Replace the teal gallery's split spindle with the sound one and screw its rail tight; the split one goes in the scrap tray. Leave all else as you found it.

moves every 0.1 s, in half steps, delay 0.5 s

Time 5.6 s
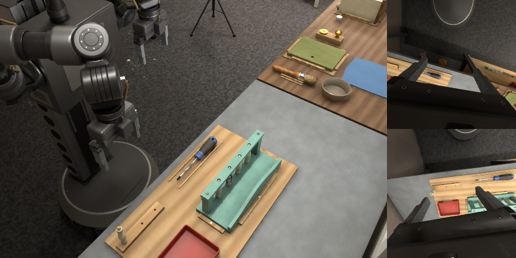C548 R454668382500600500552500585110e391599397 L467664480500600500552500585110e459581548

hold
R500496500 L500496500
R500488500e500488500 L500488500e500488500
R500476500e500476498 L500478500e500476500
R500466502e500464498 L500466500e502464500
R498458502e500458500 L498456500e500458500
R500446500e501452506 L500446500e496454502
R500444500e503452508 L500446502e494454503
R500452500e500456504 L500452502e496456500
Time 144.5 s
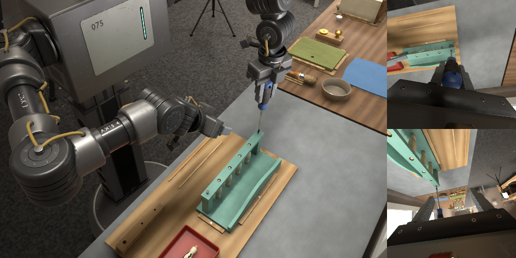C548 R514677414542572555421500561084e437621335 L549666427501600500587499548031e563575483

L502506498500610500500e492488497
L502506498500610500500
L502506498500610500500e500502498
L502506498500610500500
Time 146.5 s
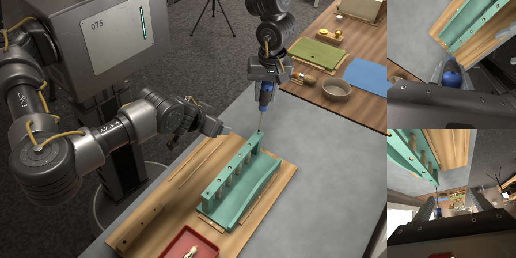C548 R514677414542572555421500561084e437621335 L548666426501600501404501529031e559569481

L502506500502608502500
L500506500502600500500
L500506500500562500500
hold
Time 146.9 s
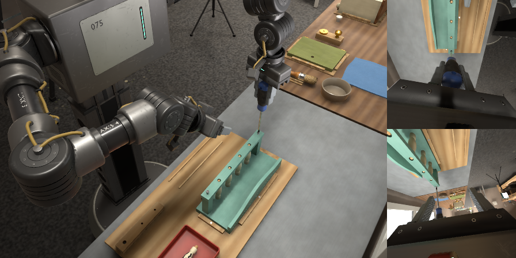C548 R514677414542572555421500561084e437621335 L548667427501600500453500588031e559570482

hold
L500504500
L500496500
L500488500500494500500
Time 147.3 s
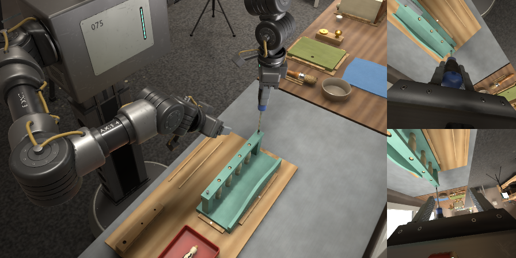C548 R514677414542572555421500561084e437621335 L548667427501600500517499598031e559570482

L500488498500456500500
L498494498500416500500
L498498498500394500500
L500498498498392500500
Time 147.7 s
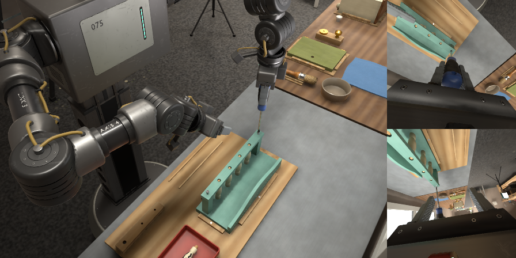C548 R514677414542572555421500561084e437622335 L548667427501600500527500596031e559569482

L502500500498390500500
L502500498500390500500e506510499
L500500498500390500500
L500498498500390500500
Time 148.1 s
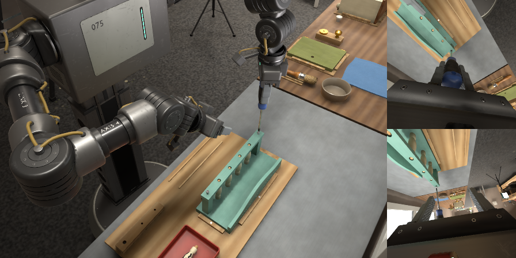C548 R514677414542572555421500561084e437621335 L548665427500600501487500599031e560571482

L502500498500390500500
L502500500500392500500e506508499
L504500500500390500500
L500500500500390498500
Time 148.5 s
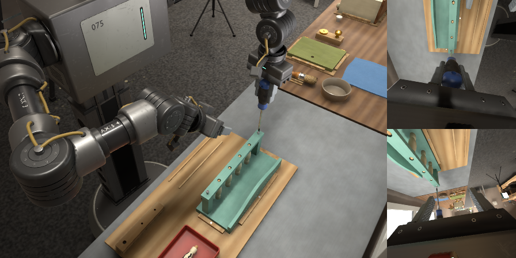C548 R514677414542572555421500561084e437622335 L548665426500600500426500567031e562573483

L498500500500390498500
L502498500500390500500e502502504
L502498504498392500500e495488505
L502500502500390500500
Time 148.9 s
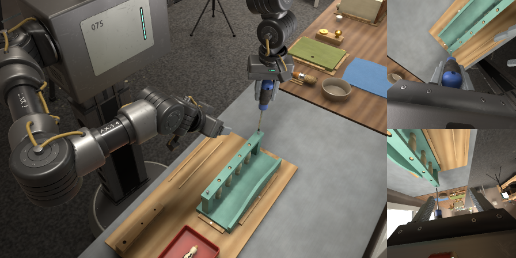C548 R514677414542572555421500561084e437621335 L549665426500600500401500484031e563576483

L500500502500390500500e502502502
L500500502500390500500
L502498502500390500500e498496504
L500500502500390500500e494490503
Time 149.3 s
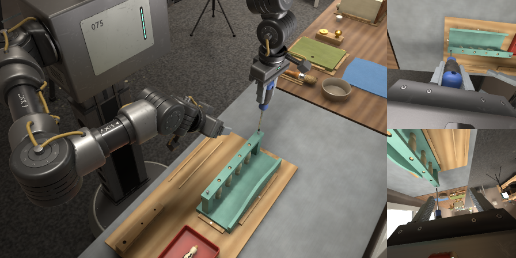C548 R514677414542572555421500561084e437621335 L549665426500600500443500418031e564577483

L498498502500392500500
L496498502500390500500
L498500502500390500500e506508501
L500500502500398500500e494488501
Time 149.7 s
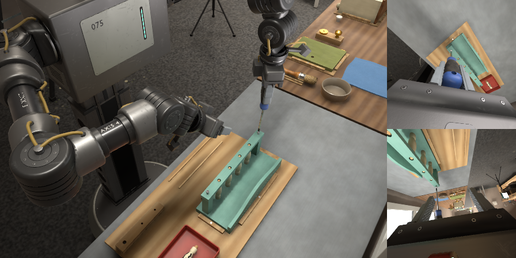C548 R514677414542572555421500561084e437621335 L549665426500600500510500400031e564577483

L498500500500436500500
L498498500500474500500
hold
hold
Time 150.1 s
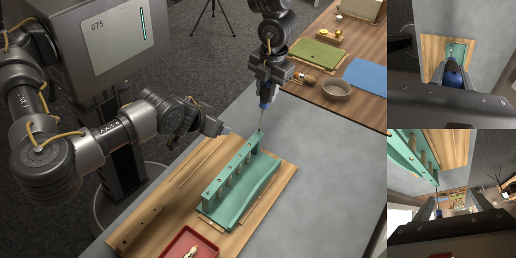C548 R514677414542572555421500561084e437622335 L549665427500600500578500438031e564578484

L500502502
L500504502
L500508502
L500512502500508500500
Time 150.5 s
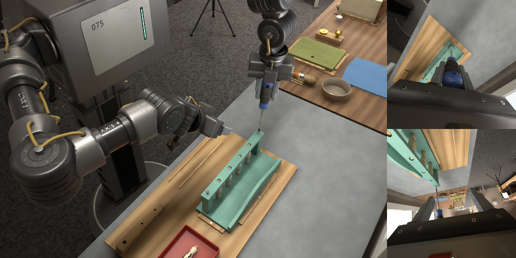C548 R514677414542572555421500561084e437622335 L549665427500600500598500482031e564576483

L500510500500544500500e498496498
L502506498500584500500e492486497
L502506498500606500500
L502506498500610500500
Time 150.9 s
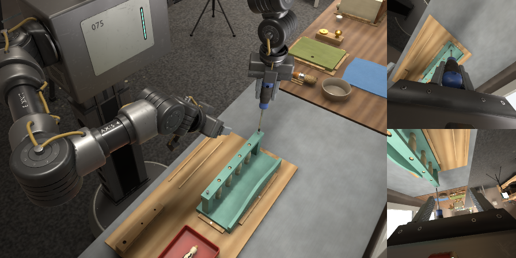C548 R514677414542572555421500561084e437622335 L549666427500600500598500483031e564577484

L502506498500610500500
L502506498500612500500e491488495
L500506496500610500500
L500506496500612500500
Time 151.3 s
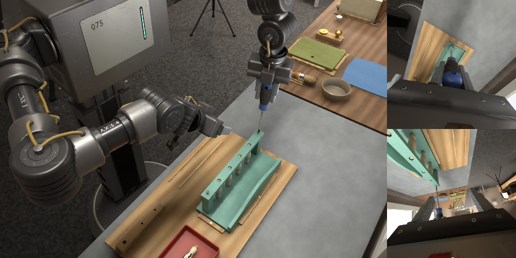C548 R514677414542572555421500561084e437622335 L549667427500600500584500445031e563575483

L500506496500610500500
L498506496500612500500e490488497
L498506496500612500500
L498506500498612500500e502504502
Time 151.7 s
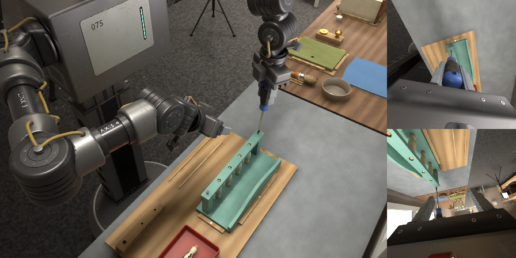C548 R514677414542572555421500561084e437621335 L550667427500600500529500404031e562574483

L500506500498610502500
L498506498500610502500
L500506498500610502500
L496506500500612500500e506506503
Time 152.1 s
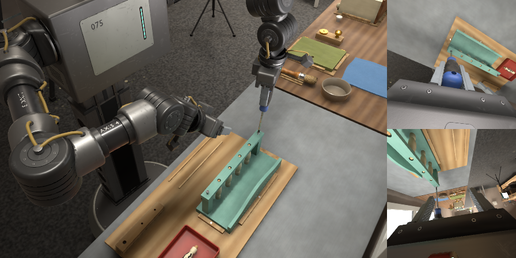C548 R514677414542572555421500561084e437622335 L549667426501600501451501413031e560571481

L496506502498610500500
L498506500500612502500
L500506502500610502500
L500506502500612502500e504504503
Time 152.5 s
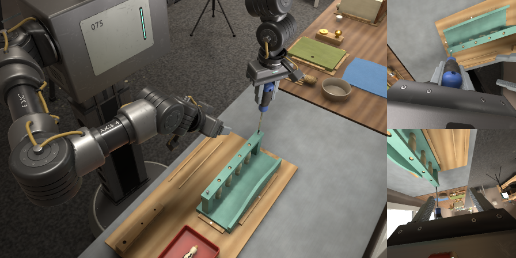C548 R514677414542572555421500561084e437622335 L549667426501600501403501475031e559570481

L500506502500610502500e509510505
L502506502500610502500
L498506504500612500500
L500506502500606500500
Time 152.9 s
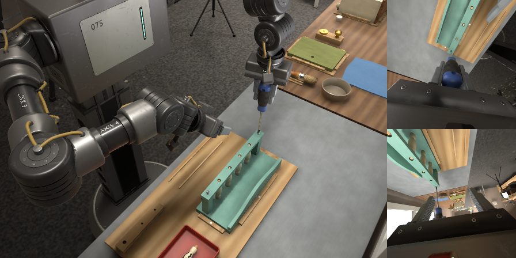C548 R514677414542572555421500561084e437622335 L548667426501600500414501552031e559570481

L500506502500566500500
L502504500500526502500
hold
hold
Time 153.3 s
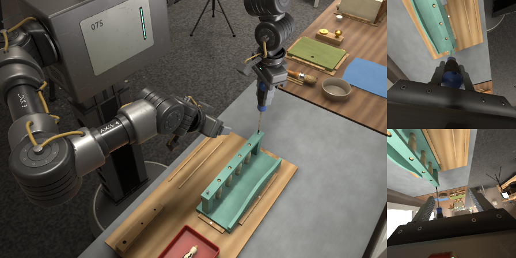C548 R514677414542572555421500561084e437622335 L548667427500600500488500599031e559570482

L500496500500500500500
L500488500500492500500
L498488498500456500500
L498494498500416500500
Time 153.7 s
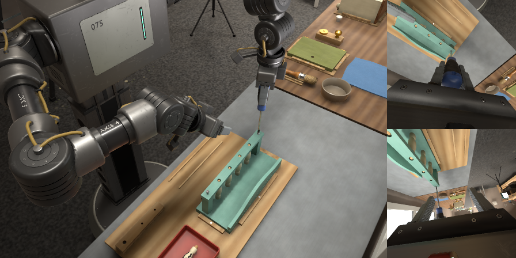C548 R514677414542572555421500561084e437622335 L548667427501600500527500596031e559569482

L500498498500396500500e506508497
L502500496500390500500
L502500496500390500500
L498500496500390498500e506510499
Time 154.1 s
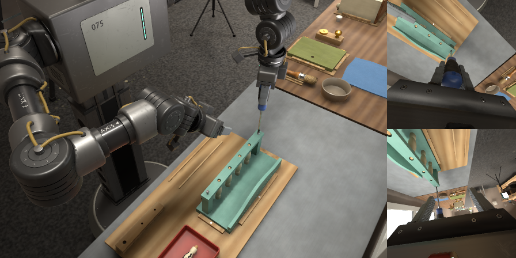C548 R514677414542572555421500561084e437621335 L548666427500600500522500598031e559569483

L498500498500392498500
L502500500500390500500
L502498500498390500500e508510503
L504500502498390500500
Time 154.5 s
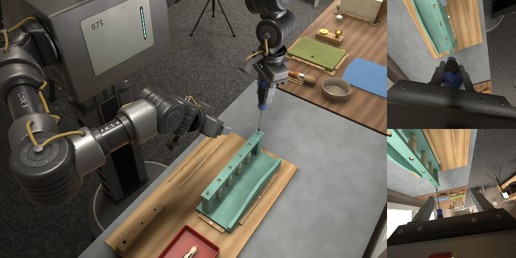C548 R514677414542572555421500561084e437621335 L548665426500600500458500591031e560570482

L504500500500392500500
L502500500500390500500
L502498500500390500500e504508500
L502500502500390500500
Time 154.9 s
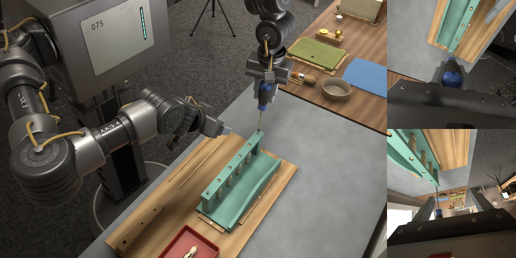C548 R514677414542572555421500561084e437621335 L548665426500600501406500533031e562573482

L502498502500390500500
L502500502500390500500e502506502
L502500504500390500500e494490501
L500500504500390500500
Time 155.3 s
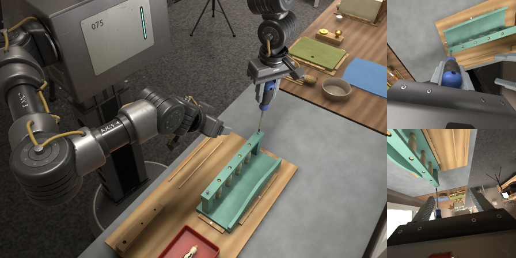C548 R514677414542572555421500561084e437621335 L549665426500600500415500447031e564577483

L498498502500390500500e502502502
L498500502500390500500
L498498504500392500500e496492500
L498500504500390500500e494488503
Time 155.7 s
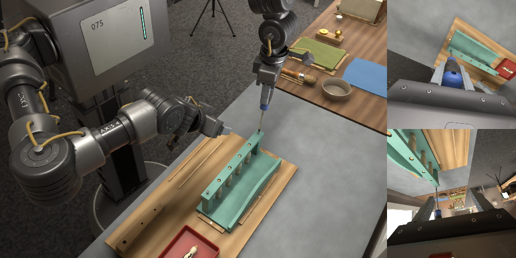C548 R514677414542572555421500561084e437622335 L550666426500600500480500402031e564577483

L498498502500390500500
L496498502500398500500
L496498500500436500500
L498500502500474500500
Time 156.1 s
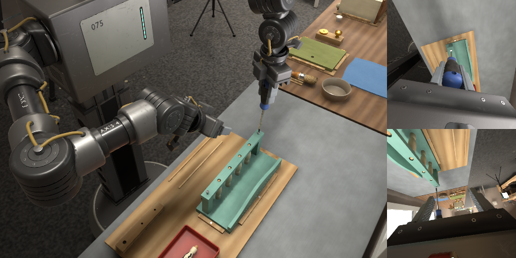C548 R514677414542572555421500561084e437621335 L550665427500600500556500417031e565577484

L500500500
L500500500
hold
hold
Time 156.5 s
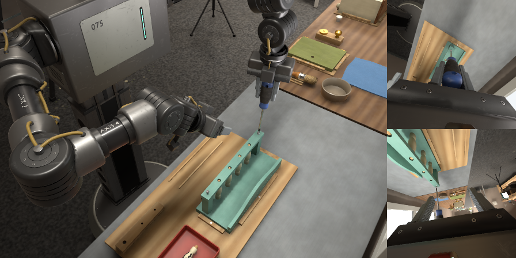C548 R514677414542572555421500561084e437621335 L549665427500600500596500471031e565578484

L500504500
L500510500
L500514500500506500500
L500510500500544500500e496496497
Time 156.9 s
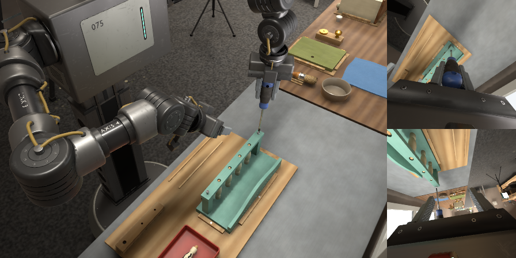C548 R514677414542572555421500561084e437621335 L549665427500600500598500482031e565578484

L502506500500584500500e492488497
L504506498500606500500
L504506498500612500500
L504506498500612500500
L500506496500610498500e491488493
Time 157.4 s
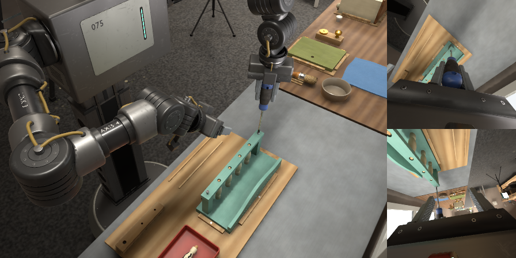C548 R514677414542572555421500561084e437622335 L549667427500600500597500477031e565579484

L500506496500610498500
L502506496500610500500
L500506496500612500500e491488495
L499506494500612500500
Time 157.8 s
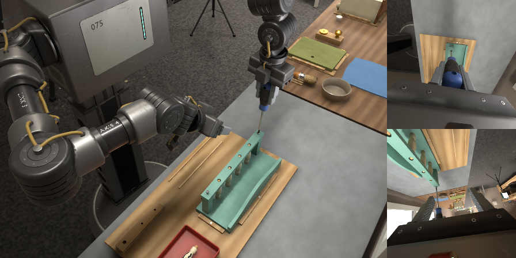C548 R514677414542572555421500561084e437622335 L549667427500600500555500417031e564577483

L500506498498612500500
L498506498498610500500e492490501
L498506498498610500500
L496506497500612500500
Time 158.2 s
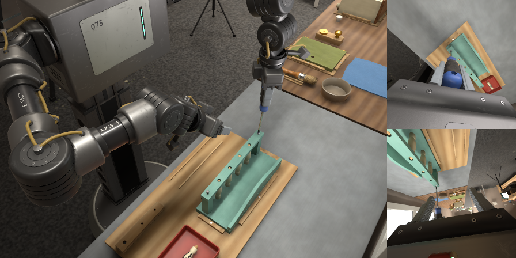C548 R514677414542572555421500561084e437621335 L549667426500600501479501402031e562574482

L498506496500612502500e504504500
L498506498500612502500
L498504502498612502500
L498504502498612502500
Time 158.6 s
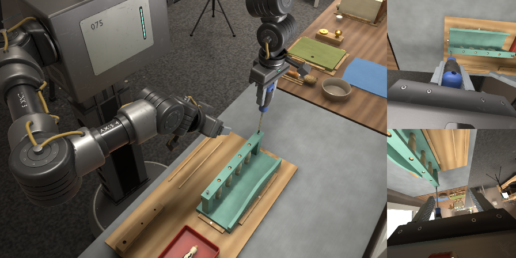C548 R514677414542572555421500561084e437622335 L549667426501600501415501447031e559571481

L498504500500610502500e509510505
L500504502500612502500
L500504502500612502500
L500504502500612502500
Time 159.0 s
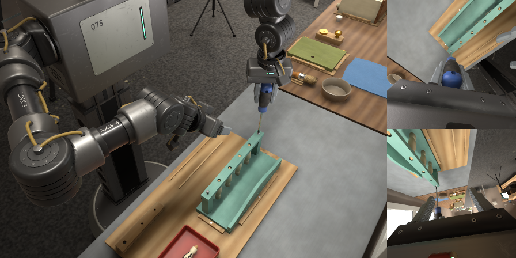C548 R514677414542572555421500561084e437621335 L548667426501600501403501524031e559570481

L498504502500610500500
L500504502500604500500
L500504500500568500500
hold
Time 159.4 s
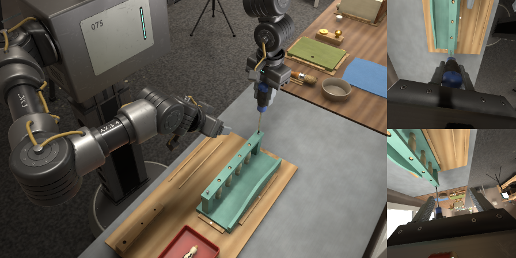C548 R514677414542572555421500561084e437622335 L548667426500600501450500587031e559570481

hold
hold
L500496500
L502488500498494502500
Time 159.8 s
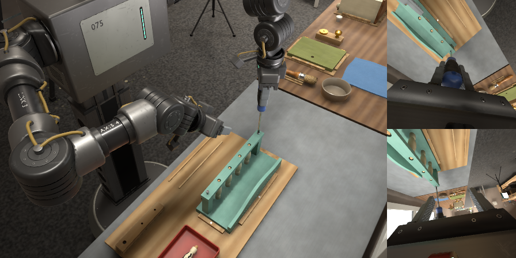C548 R514677414542572555421500561084e437622335 L548667427501600501522499598031e558569481

L502488500498456502500e499494506
L500494500498416500500
L500498496500394500500
L500498496500390500500
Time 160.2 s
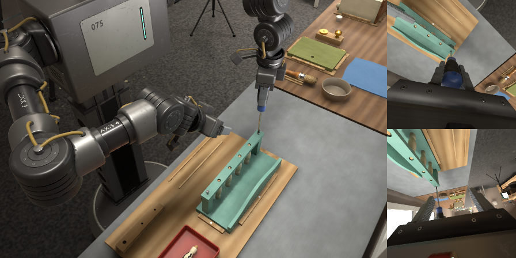C548 R514677414542572555421500561084e437622335 L548667427501600501527499596031e558569481

L500500496500392500500
L502500496500390500500e506510497
L502500498500390500500
L500500498500390498500
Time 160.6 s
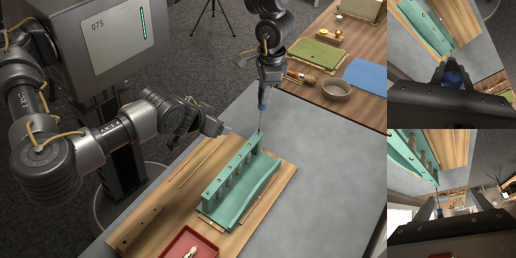C548 R514677414542572555421500561084e437621335 L548666427500600500476500597031e559569482

L500500498500392498500
L504498500500392500500e506510503
L502500504498392500500
L502498504498390500500
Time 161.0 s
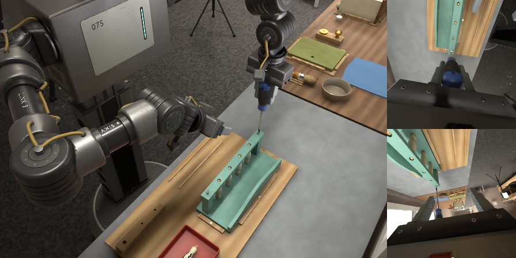C548 R514677414542572555421500561084e437621335 L548666426500600500419500559031e560571482

L502498500500390500500e506510499
L502500500500390500500
L502500502500390500500
L502500504500390500500e506510503
